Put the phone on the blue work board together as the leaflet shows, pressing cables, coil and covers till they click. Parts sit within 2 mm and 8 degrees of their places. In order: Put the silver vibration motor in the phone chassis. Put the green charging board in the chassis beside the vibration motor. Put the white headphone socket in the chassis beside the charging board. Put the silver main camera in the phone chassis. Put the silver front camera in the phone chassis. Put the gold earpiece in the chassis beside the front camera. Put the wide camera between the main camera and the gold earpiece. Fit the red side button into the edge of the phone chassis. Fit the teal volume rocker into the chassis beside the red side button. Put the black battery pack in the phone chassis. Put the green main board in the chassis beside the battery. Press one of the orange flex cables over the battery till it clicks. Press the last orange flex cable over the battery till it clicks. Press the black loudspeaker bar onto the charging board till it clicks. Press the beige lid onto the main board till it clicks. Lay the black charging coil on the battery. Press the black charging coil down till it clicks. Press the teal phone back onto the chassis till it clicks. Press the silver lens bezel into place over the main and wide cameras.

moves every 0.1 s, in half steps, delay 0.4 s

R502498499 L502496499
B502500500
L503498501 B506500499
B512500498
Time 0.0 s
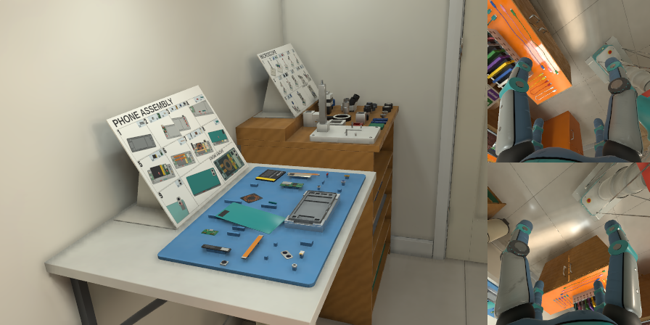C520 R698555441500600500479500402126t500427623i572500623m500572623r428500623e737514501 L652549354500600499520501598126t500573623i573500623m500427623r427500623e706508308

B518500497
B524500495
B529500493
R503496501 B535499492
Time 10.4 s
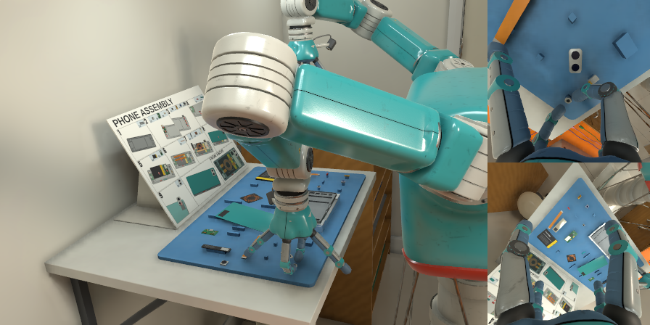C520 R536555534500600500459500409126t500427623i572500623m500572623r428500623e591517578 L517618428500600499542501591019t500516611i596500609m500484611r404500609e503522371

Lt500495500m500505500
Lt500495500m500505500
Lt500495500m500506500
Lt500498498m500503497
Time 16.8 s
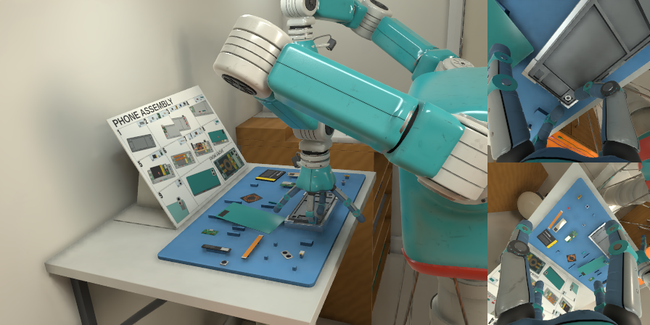C520 R536555534500600500459500409126t500427623i572500623m500572623r428500623e591517578 L533614466500600499541501591025t500520611i594500610m500481611r406500610e506518415

L502468499
L502474499
L502484499
hold
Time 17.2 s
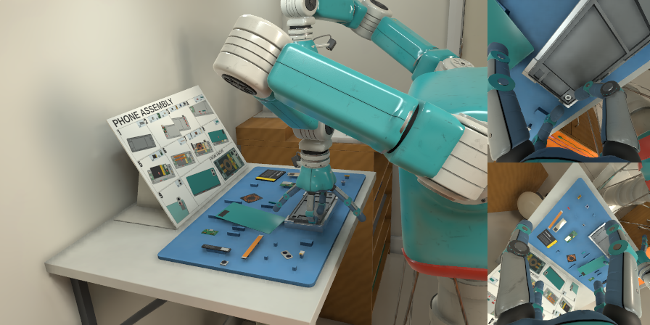C520 R536555534500600500459500409126t500427623i572500623m500572623r428500623e591517578 L533613466500600499541501591025t500520611i596500609m500481611r404500609e506518414

hold
hold
Lt500502502m500497502
Lt500513509m500486509
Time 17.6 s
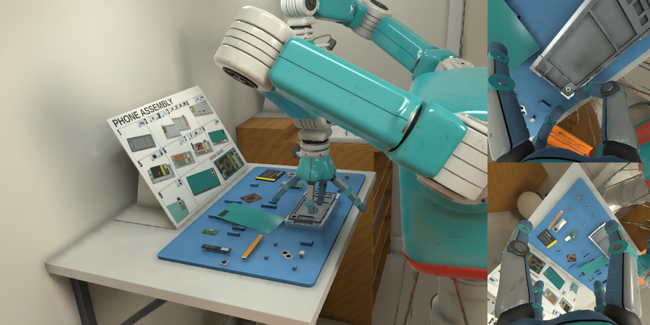C520 R536555534500600500459500409126t500427623i572500623m500572623r428500623e591517578 L533608466500600499541501591025t500520611i596500608m500481611r404500608e506515412

Lt500530514m500467514
Lt500543511m500456511
Lt500537504m500459503
Lt500527498m500473498
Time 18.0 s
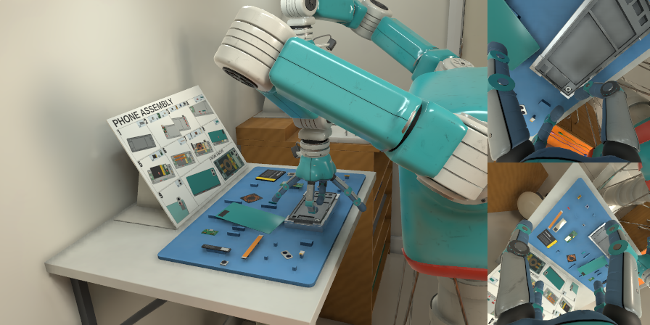C520 R536555534500600500459500409126t500427623i572500623m500572623r428500623e591517578 L533608466500600499541501591026t500520612i596500608m500480612r404500608e506515412

hold
hold
hold
L488488501502490499500t500490500m500508500
